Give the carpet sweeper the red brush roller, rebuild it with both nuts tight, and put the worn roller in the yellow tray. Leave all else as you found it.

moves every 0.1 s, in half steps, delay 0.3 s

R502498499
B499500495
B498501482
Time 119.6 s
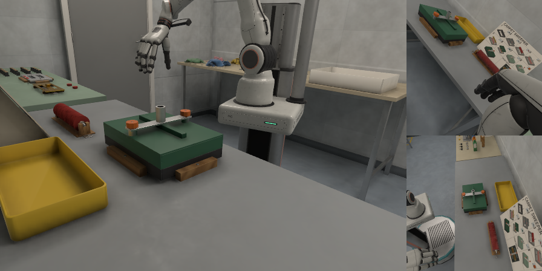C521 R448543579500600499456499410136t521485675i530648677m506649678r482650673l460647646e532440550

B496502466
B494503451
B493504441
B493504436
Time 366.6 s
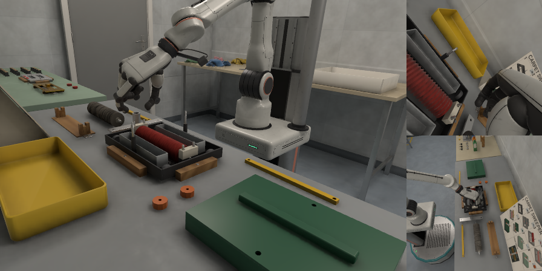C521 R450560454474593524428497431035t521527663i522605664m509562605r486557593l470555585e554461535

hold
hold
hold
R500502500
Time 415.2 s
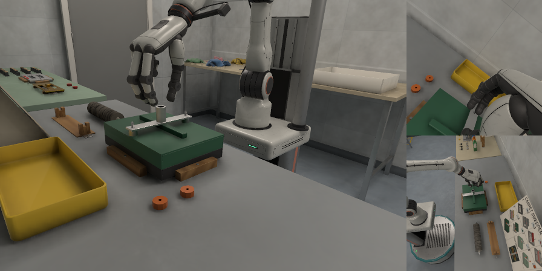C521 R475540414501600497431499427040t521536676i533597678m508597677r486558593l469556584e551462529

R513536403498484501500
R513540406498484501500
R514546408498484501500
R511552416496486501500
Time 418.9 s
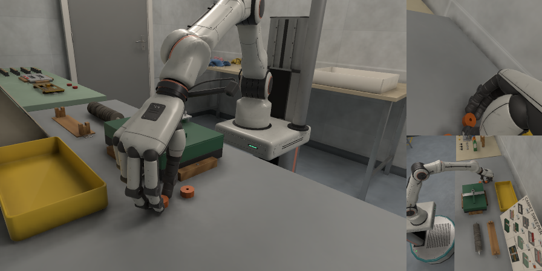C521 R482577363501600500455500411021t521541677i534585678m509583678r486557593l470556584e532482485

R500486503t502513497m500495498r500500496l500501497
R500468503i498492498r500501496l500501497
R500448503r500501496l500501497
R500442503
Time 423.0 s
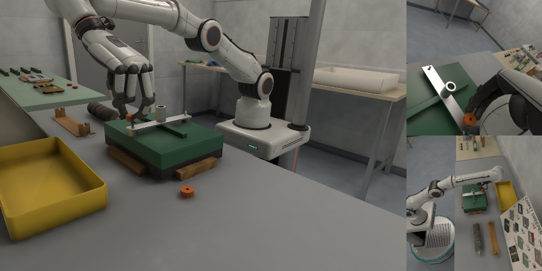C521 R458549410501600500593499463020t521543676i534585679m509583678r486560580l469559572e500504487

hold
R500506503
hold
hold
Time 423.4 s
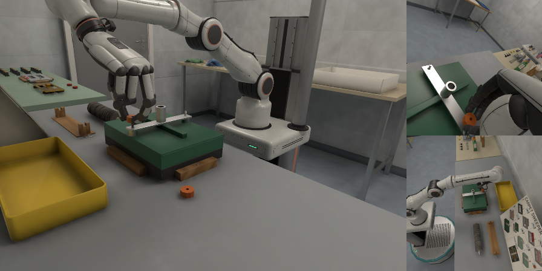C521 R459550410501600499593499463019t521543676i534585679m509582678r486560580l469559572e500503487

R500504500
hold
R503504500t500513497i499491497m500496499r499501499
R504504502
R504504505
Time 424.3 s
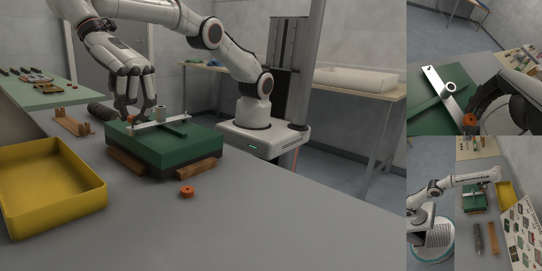C521 R459550410501600499593499463019t519543676i534584678m509583678r485561579l469560572e501502487

R494504502
R494504499
R499502498
R503496497
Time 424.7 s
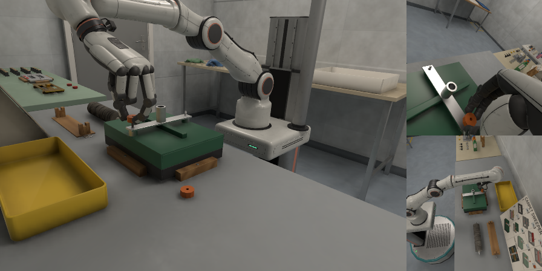C521 R459550410501600499593498463019t520543676i534584678m509583678r485561579l469560572e500502487

R504496499
R504500502
R504500505
hold
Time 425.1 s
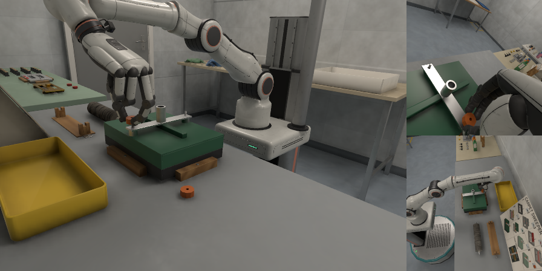C521 R458551410501600500593499463020t521542677i534584678m509582678r485561579l469560572e500504486

hold
hold
R500504503
R500508503
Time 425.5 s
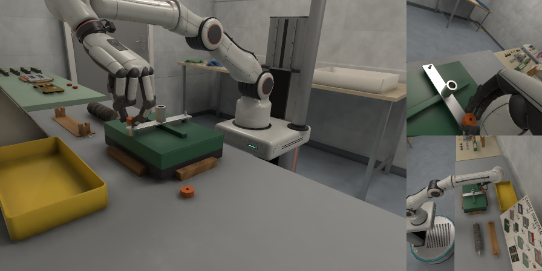C521 R459551410501600500593499463020t521542677i534584678m509582678r485561579l469560572e500503487

R500508503
R501506502500504500500
R501502502500522500500
R501502502500542500500
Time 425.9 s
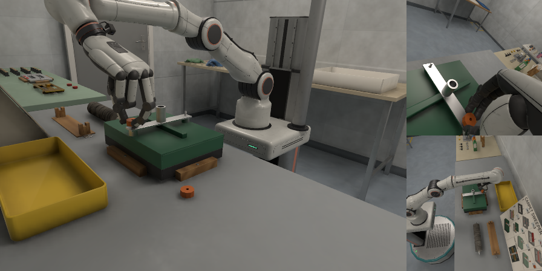C521 R458552410501600500593498463020t521542677i534584678m509582678r485561579l469560572e500503487

R500502503498552501500t503514497
R500500503498558501500
R500500503498568501500
R500502503497576503500
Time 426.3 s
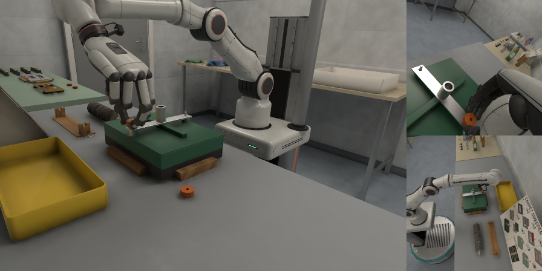C521 R458553410502600501583499444019t520542677i534584678m509582678r485561579l469560572e503496491

R500502503497580503500
R499502506497580503500
R501502504497578503500
R501502504498570504500
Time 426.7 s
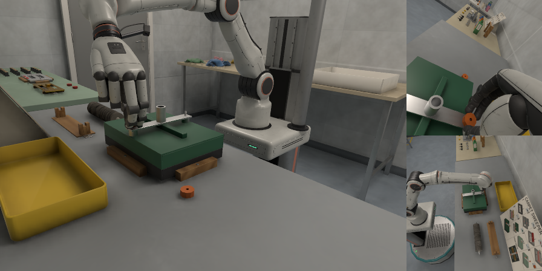C521 R458553410502600501537500407019t520542677i534584678m509582678r485561579l469560572e518477505

R501502504498562504500
R501502504500556503500
R501502504500552503500
R501502504500550503500
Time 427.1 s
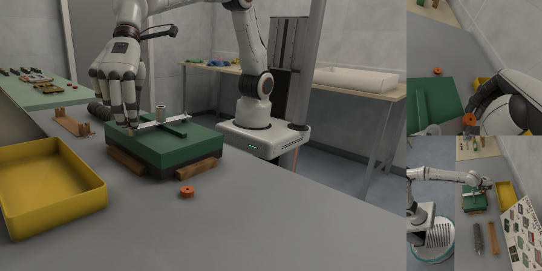C521 R457553410502600500489500401019t520542677i534584678m509582678r485561579l469560572e528470512

R504502505500548503500
R503502503501546502500
R503504503503546503500
R503504503503546503500
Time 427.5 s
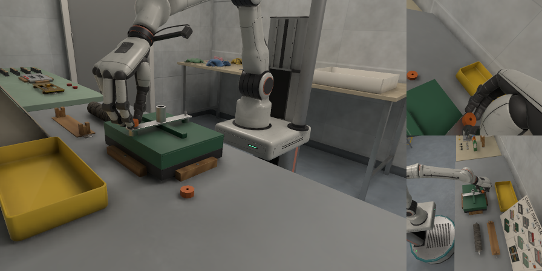C521 R457553411502600499451500413019t521543677i534584678m509582678r485561579l469560572e536466516

R503502503501548502500
R503504503501550502500
R503504503503548500500
R503504503503556500500
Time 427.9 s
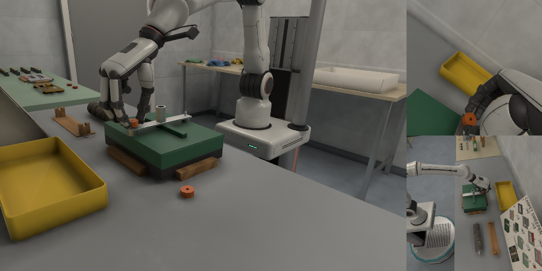C521 R457553411501600499424500436019t521543677i534584678m509583678r485561579l469560572e540465517

R501504504503572500500t504513497
R503502503503582500500
R503504503503586500500
R503504503504586499500
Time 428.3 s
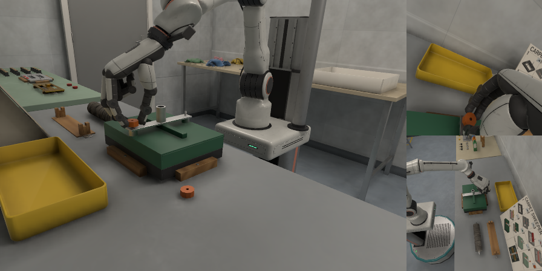C521 R457553411501600498404501473019t521543677i534585678m509583678r485561579l469560572e541466514

R503502503504586499500
R504502502504580499500
R503502500504576499500
R501502502503566497500
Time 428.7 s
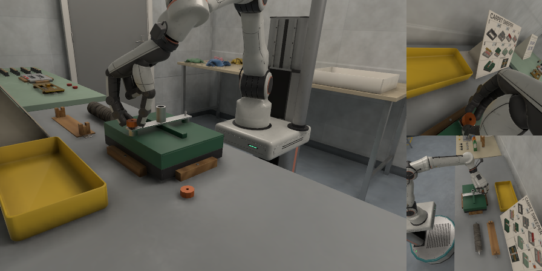C521 R458553412500600498410501545020t522542677i534584678m509582678r485561579l469560572e535475495

R501502502503556497500
R501502502502548499500
R503502503502548499500
R501502502502536499500
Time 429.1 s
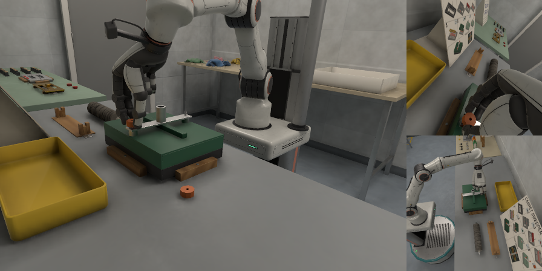C521 R458553412500600499439501580020t522542677i534584678m509582678r485561579l469560572e529485483

R501504502500516497500t501514496
hold
hold
R502500499500498500500t501509498i499494498m500497499
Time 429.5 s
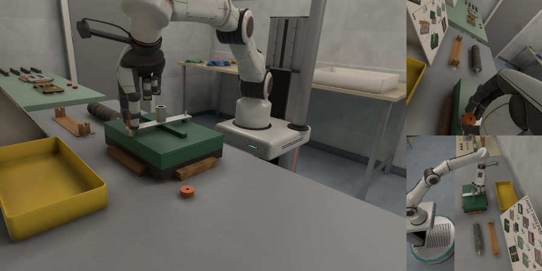C521 R458553411500600500465500594019t522543677i534585678m509582678r485561579l469560572e523497474

R503498497500494500500t500503500i500498500m500499500
R503498497500492500500t500499500i500501500m500501500
R502498499500490500500t500498500
R501498502500474500500t500497499i499501499m500501499
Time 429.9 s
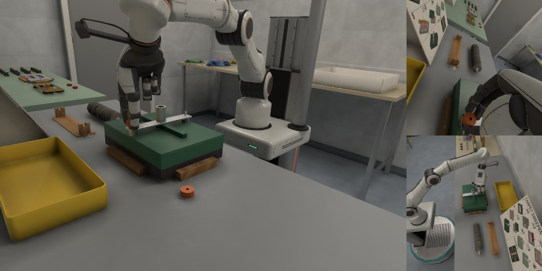C521 R459553411500600500464500593020t522543677i534586678m509583678r485561579l469560572e523497474

R501498502499456498500t500497500i500501500m500502500
R501496502497450500500t500494500i500506500m500509500r500499502l500499502
R501494502498448501500t500492500i500511499m500516499r500498506l501498505
R503494503498440501500t500495500i499510499m500512500r500498505l502496506
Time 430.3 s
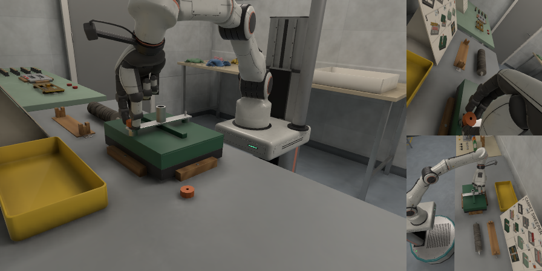C521 R459553411501600501446500584026t521540676i534589678m509585678r485561579l469560572e526490479

R501494504498430501500t500499500i499505500m500505500r500498509l501499505
R501494504497422503500i500500501l500500505
R499494506497418503500m500499500r500499506l500500504
R499494506496414501500t500501500i500499500
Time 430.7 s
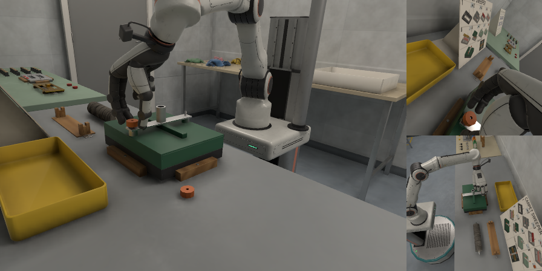C521 R459553411501600501414500552045t521533677i533599678m509599678r486558587l469556578e534478491

R499494506496416501500r500500502l501500502
R500494503496424501500l501500502
R500496503496434501500
R498496504496438501500l501499501
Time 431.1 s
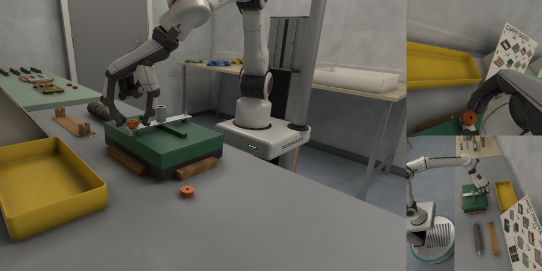C521 R458553411501600501400501498043t522534677i534598678m509599678r486557593l469556582e539470504

R498496504497442500500
R498494504497448500500
R498496504496452501500
R498496504496454501500
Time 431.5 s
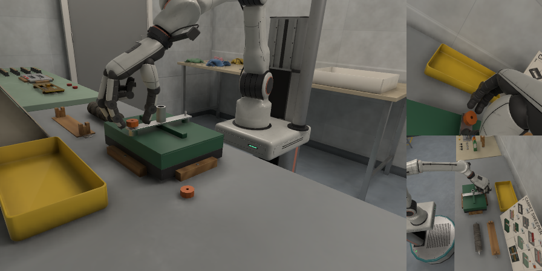C521 R458553411501600501414501450042t522535677i534598678m509599678r486557594l470556584e541465515

R498496501497454500500
R498496501499454498500
R497498503499452498500
R498496501497452500500
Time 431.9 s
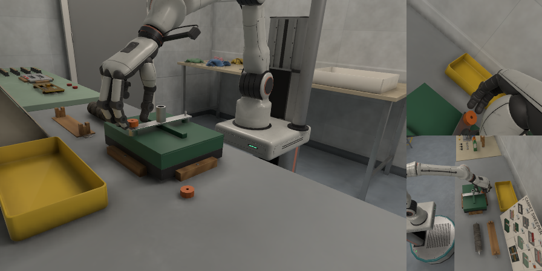C521 R458553411500600500441500419042t522535677i534598678m509598678r486557594l470555584e539465518

R498496501497452500500
R498496501499450498500
R498498501497444497500
R498498501499434498500
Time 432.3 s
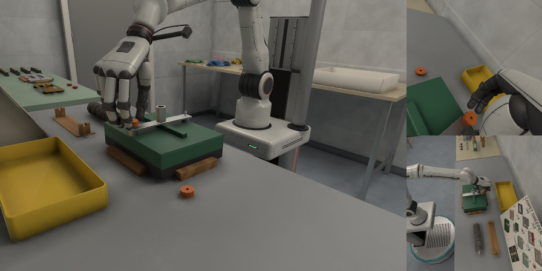C521 R458552411500600500470500405042t522535677i534598678m509598678r486557594l470555584e536466516

R498500501499430498500
R500500500500428497500
R498500501500424497500
R500500500500422497500
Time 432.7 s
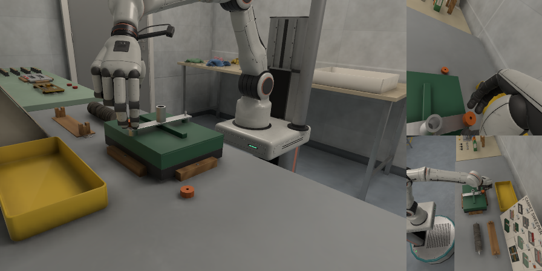C521 R458552411499600499515499401042t522535677i534598678m509598678r486557594l470555584e527470512

R500500500502432496500
R502500499503444497500
R503500500503450497500
R503502500503450497500
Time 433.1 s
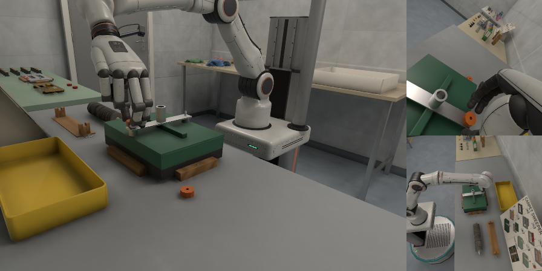C521 R457552411500600498570499429042t522535677i534598678m509598678r486557594l470555584e510485499

R501502502503454497500
R501502502503472497500
R503500500
hold
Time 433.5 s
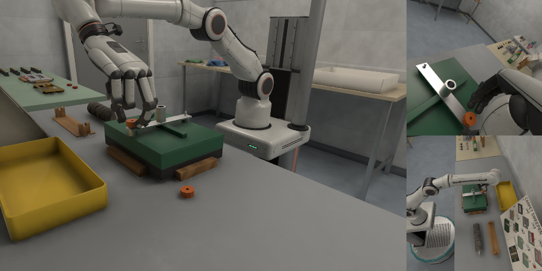C521 R457552411500600498590499456042t522535677i534598678m509598678r486557594l470555584e503496491

hold
hold
hold
hold
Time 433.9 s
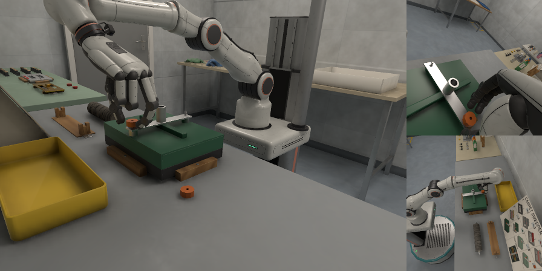C521 R458553410501600499593499463042t522535677i534598678m509598678r486557594l470555584e500503487

R503498503
hold
hold
hold
Rt500502500i500497500m500498500
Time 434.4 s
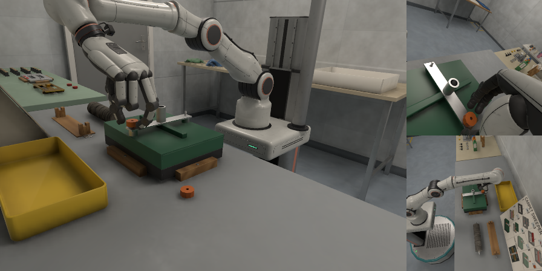C521 R458553410501600500593499463042t522535677i534598678m509598678r486557594l470555584e500503487

Rt500505500i500495500m500495500
Ri500495500
Rt500504500i500495500m500495500
Rt500504500i500495500m500495500
Rt500504500i500495500m500495500
Rt499504500i500495500m500495500
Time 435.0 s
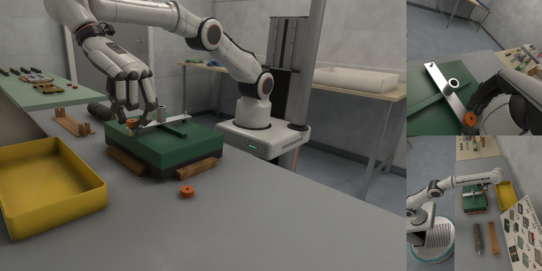C521 R458553410501600500593499463034t522539677i534594678m509594678r486557594l470555584e500503487

Rt499504500i500495500m500495500
Rt500499500i500500499m500495500
Ri500500499m500495500
Rt500506499i499495499m500499499
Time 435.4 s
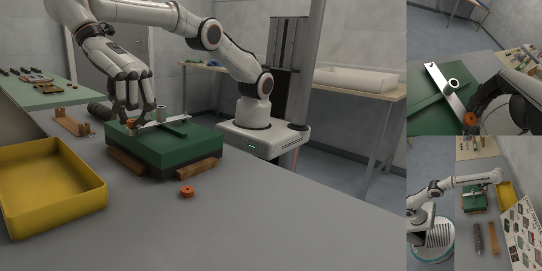C521 R458553410501600500593499463024t522543677i534588678m509588678r486557594l470555584e500503487

Rt501511497i499493499m499498498r500500496l500501497
R500498503500504500500t500508498i500495499l501500496
R500498503500522500500i499495499m500497499r500500496l501501496
R501498504498542501500t501509498i499494498m500497499r500500496l501501496
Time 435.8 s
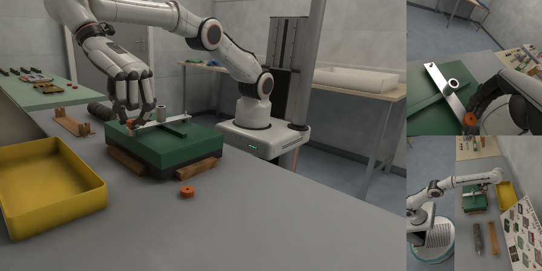C521 R458553410502600500593498463022t521542677i534587678m509585678r486557594l470555584e500503487

R501496504498552501500t502510498m500496499r500501496
R500498503498554501500t503511497i499493498r500501496l500501497
R499498506497562503500t503513497m500495498r500501496l500501497
R499496506497572503500t503513497r500501496l500501497
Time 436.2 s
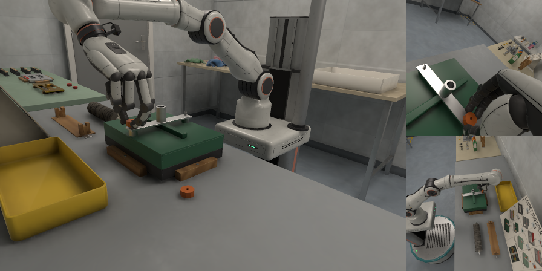C521 R458553411502600500586499448020t520544676i534586678m509585678r486557588l470557579e503495492

R501496504497578503500i498492498r500501496l500501497
R502498506497578503500l500501497
R502498506498576504500r499502498
R502498506498570504500
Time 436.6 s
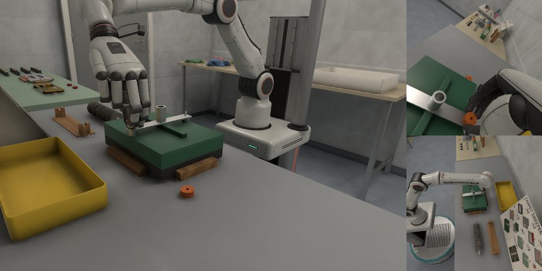C521 R458553411502600501553500415020t520545676i534586678m509585678r486558583l470558575e514481502

R502498506498562504500
R504498505500558503500t503512497r500502499
R504498505500554503500
R504498505500552503500
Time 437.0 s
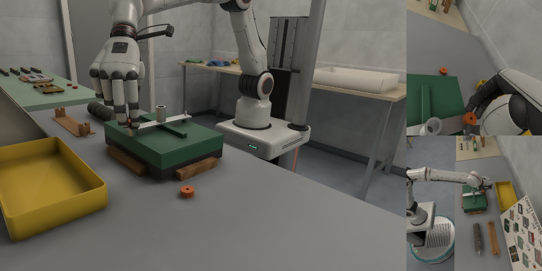C521 R458553411502600500492500400020t520545676i534587679m509585678r486560580l469559572e530468514

R504498505501548502500
R504500505503546503500
R504500505503546503500
R504500505501546502500t503511497i498490497
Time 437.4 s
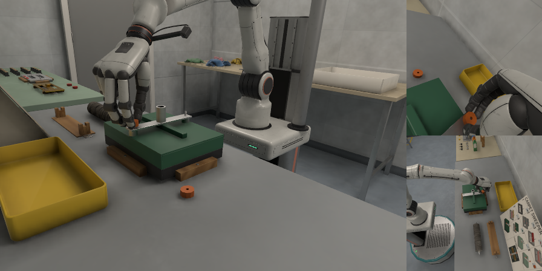C521 R458553411502600499457500410020t521545676i534587679m509585678r486561579l469559572e536466517

R504500505501548502500
R505500503503548500500
R505500503503548500500
R503500503503554500500
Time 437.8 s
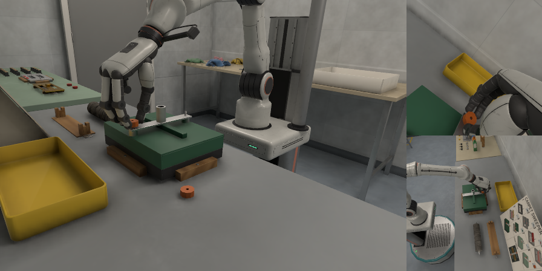C521 R458553411501600499428500430020t521545676i534587679m509585678r486561579l469559572e540465518

R504500502503568500500
R504500502503580500500
R504500502504586499500
R504500502504588499500
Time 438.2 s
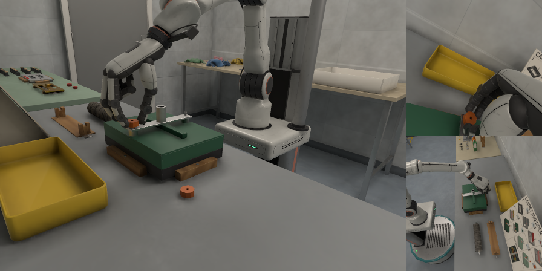C521 R458553411501600498407500462020t522545676i534587679m509585678r486561579l469559572e541465515

R504500502504586499500
R504500499504580499500
R503500500504576499500t501512497m500497499
R503498500503568497500
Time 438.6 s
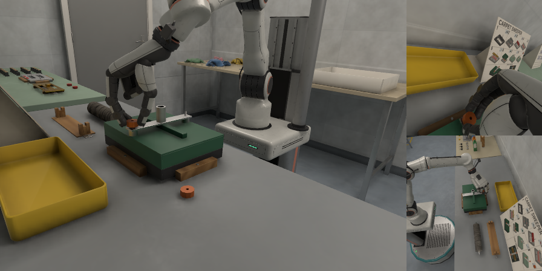C521 R458553411500600498403501525020t522545677i534587679m509585677r486561579l469559572e538471501

R503498500502554496500
R501500502500548497500
R501498502502546499500
R501498502502542499500
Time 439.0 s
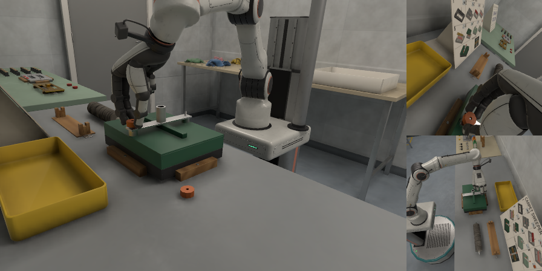C521 R458553411499600499432500573020t522545677i534587679m509585678r486561579l469559572e530484484

R503500500500528497500
hold
hold
hold
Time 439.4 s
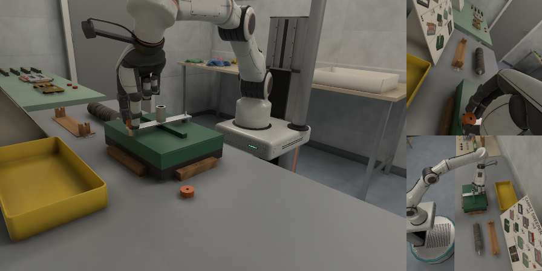C521 R459553411499600500461500592020t521544677i534587679m509585678r486561579l469559572e524496475

R503500503499496498500t501506498i499494498m500498499
R503500503499494498500t500501500i500499500m500499500
R504498502500494500500t500499500i500501500m500501500
R503498500500490500500t500499500i500502500m500502500
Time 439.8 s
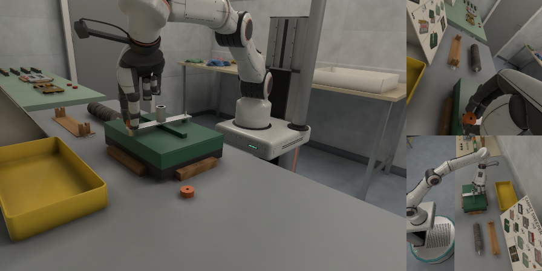C521 R459553411500600500465500594020t521545677i534587679m509585678r486561579l469559572e522499473

R503498503500474500500t500498500i500502500m500503500
R501496504500456500500t500497500i500502500m500503500
R501494504498450501500t500493500i499508499m500509500r500499502l500499502
R501494502497448500500t500493500i499509499m500510500r500497509l501497508
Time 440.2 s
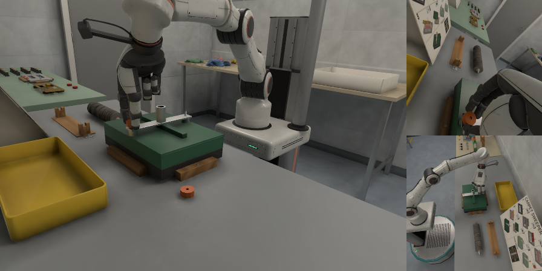C521 R459553411500600500460500592023t521543677i534589679m509586678r486561579l469559572e523496475

R500496503498440501500i500506500r500498506l500499506
R499494506498430501500r500496506l500499503
R501494504498424501500r500498505l500500502
R499494506497420503500r500498504
